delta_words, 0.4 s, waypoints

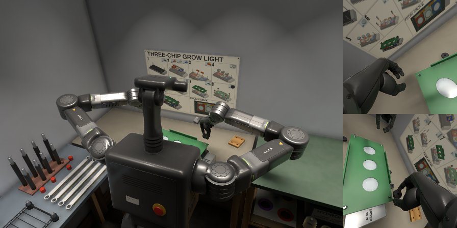R 120 754 953, 0 100 0, -34 0 94, 13, tips 15 27 125, 15 64 126, 7 46 63, -11 43 55, -22 42 51. L -167 743 1110, 0 100 0, -41 0 -91, 18, tips 15 -30 125, 24 -63 126, 6 -63 125, -10 -40 66, -21 -39 60. Base. Camera 896, -4 54 84, 100 7 0

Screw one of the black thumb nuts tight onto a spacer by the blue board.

R left 1 down 5 near 4 ccw 1 close 13t501513497i502488497m500499501r500500500l500500500 L right 0t500500500i500500500m500500500r500500500l500500500 B500500500
